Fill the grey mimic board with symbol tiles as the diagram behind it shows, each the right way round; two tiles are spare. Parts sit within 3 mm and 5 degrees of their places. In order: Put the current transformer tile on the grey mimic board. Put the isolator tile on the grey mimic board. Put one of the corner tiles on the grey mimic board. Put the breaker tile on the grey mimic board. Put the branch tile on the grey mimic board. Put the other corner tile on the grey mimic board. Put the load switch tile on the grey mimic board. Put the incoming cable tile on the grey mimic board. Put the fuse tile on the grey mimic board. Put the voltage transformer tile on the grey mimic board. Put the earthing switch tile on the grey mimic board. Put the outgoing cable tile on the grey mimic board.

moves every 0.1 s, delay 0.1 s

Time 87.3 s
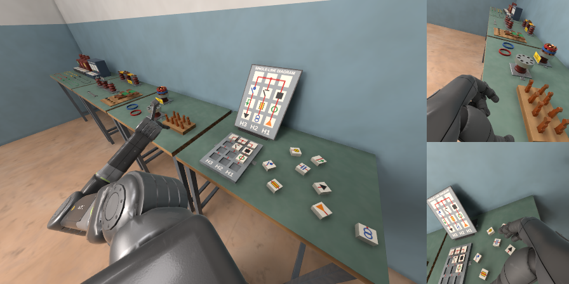C540 R607538277435545561574520564096t515488623i521606624m504606625r487607622l472604602e616567174 L440596402533561572591501458039t515490624i515416626m506457574r490460566l479461559e409595293 E557539

L555511479503512498500e505510492
L556511479502512499500e506510496
L556510479502512499500e507510499
L556510480501512499500e508509504
L556510480501512499500e508509505
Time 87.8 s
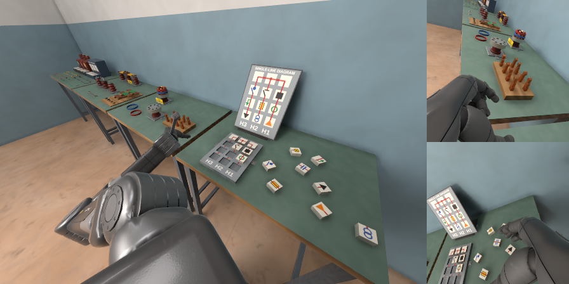C540 R607538277435545561574520564096t515488623i521606624m504606625r487607622l472604602e616567174 L468601391548558566581501441039t515490624i515416626m506457574r490460566l479461559e412600292 E557539

L555510480500512499500e509508509
L555511480500513500500e510509512
L554511481499512501500e512508517
L555510481499512501500e515508521
L556509480499512501500e517508524
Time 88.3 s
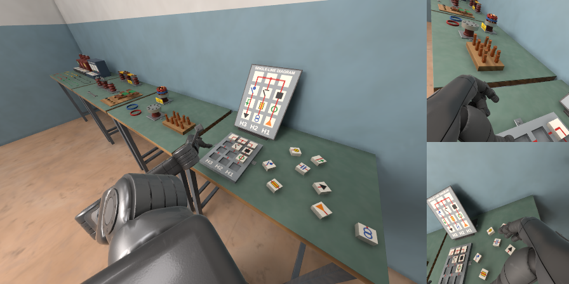C540 R607538277435545561574520564096t515488623i521606624m504606625r487607622l472604602e616567174 L496607381560558555567501426039t515490624i515416626m506457574r490460566l479461559e419605299 E557539

L555510480498512501500e520509526
L555510480498512502500e524509528
L555510481498512503500e528510528
L556510481498512504500e533511527
L556510481497512504500e537511525
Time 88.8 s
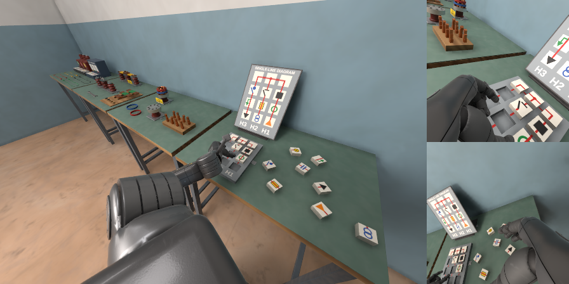C540 R607538277435545561574520564096t515488623i521606624m504606625r487607622l472604602e616567174 L523613370567562540551501414039t515490624i515416626m506457574r490460566l479461559e432610313 E557539

L556510480497512504500e540512522
L554509480497512504500e542513518
L550508481498511504500e541512513
L543506484498510504500
L532504488499507503500
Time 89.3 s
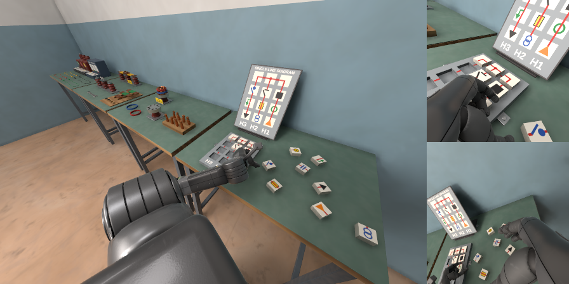C540 R607538277435545561574520564096t515488623i521606624m504606625r487607622l472604602e616567174 L549618361569568525534501406039t515490624i515416626m506457574r490460566l479461559e452616321 E557539

L519502493499505502500
L509500496
hold
hold
hold
hold
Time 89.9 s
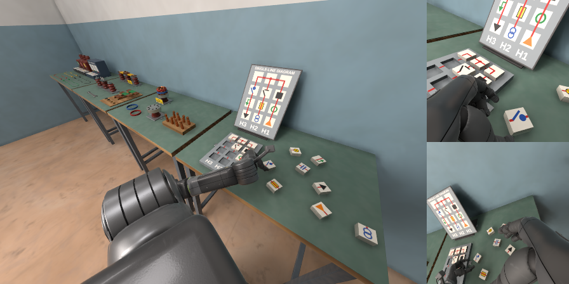C540 R607539277435545561574520564096t515488623i521606624m504606625r487607622l472604602e616567174 L554618359568570521529500404039t515490624i515416626m506457574r490460566l479461559e457617321 E557539

L499499500
L498500500
hold
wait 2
L506501502
L512503504
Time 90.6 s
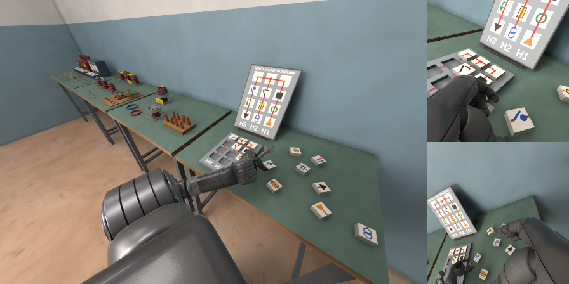C540 R607538277435545561574520564096t515488623i521606624m504606625r487607622l472604602e616567174 L555619359568570521530500404039t515490624i515416626m506457574r490460566l479461559e457617321 E557539

L520507505
L522510506e519503502
L520511506500500499500
L515511505
L509509502
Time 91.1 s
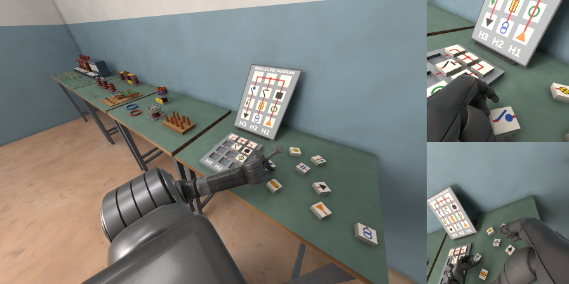C540 R607539277435545561574520564096t515488623i521606624m504606625r487607622l472604602e616567174 L563623362569570521530500404039t515490624i515416626m506457574r490460566l479461559e464618322 E557539

L504505501
L501502500
L499500500
hold
hold
hold
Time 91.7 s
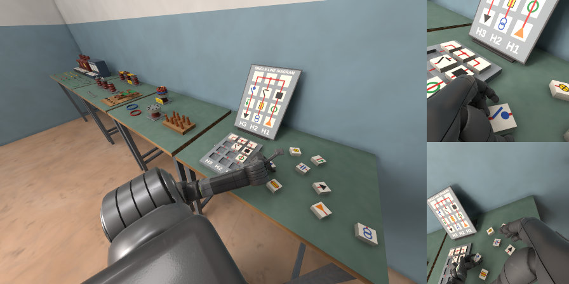C540 R607539277435545561574520564096t515488623i521606624m504606625r487607622l472604602e616567174 L565626362569569521529500404039t515490624i515416626m506457574r490460566l479461559e465619321 E557539

Lt500493500i500505500
L500500499t500488500i500510500
Lt500488500i500511500
L500501499t500490500i500512500
Lt500499500i500504499
L499498500t501492498i501511497m500500498r500499498l500500498
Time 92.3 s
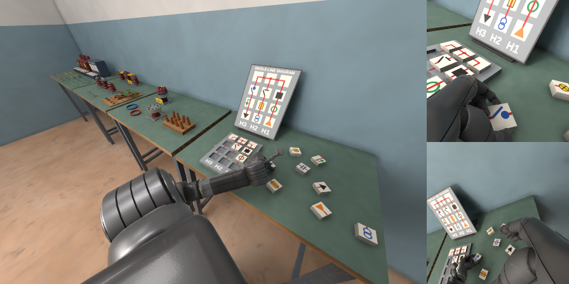C540 R607539277435545561574520564096t515488623i521606624m504606625r487607622l472604602e616567174 L565626362569569521530500404025t515481625i515425626m506457574r490460566l479461559e466619320 E557539

L500492500t501485497i502517496m500500497r500500497
L499483500t501482496i502517496l501500497
L497474502t501480496i502518496m500500497r500500497
L493470504501498499500m500500497r500500497l501499498e504493511
L486472511502494497500m501500497l500500498
